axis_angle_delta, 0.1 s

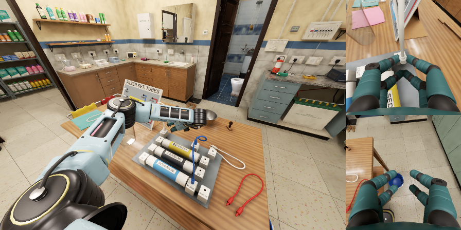R 538 -380 311, 67 -1 -74, -1 -100 0, 26, tips 18 -21 131, 19 21 131, -19 21 131, -19 -20 131. L 540 371 134, 13 75 -65, 98 -17 -1, 8, tips 19 11 130, 19 -13 131, -19 -5 130, -19 5 130. Base. Head 37 34. Camera 125 52 570, 66 50 -57, 60 -80 0

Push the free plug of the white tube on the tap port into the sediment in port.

right position: 0.0 0.0 0.0; rotation: -0.76 -0.33 -0.56 0.1; index: 0.0 0.0 0.0; middle: 0.0 0.0 0.0; ring: 0.0 -0.1 0.0
left position: -2.7 -0.3 1.2; rotation: -0.11 0.11 -0.99 19.2; gripper: 0.0; thumb: 0.0 -2.3 -1.3; index: 0.0 3.8 -2.7; middle: 0.0 3.5 -2.9; ring: 0.0 -3.5 -2.9
base: 0.0 0.0 0.0
head: -0.1 0.1
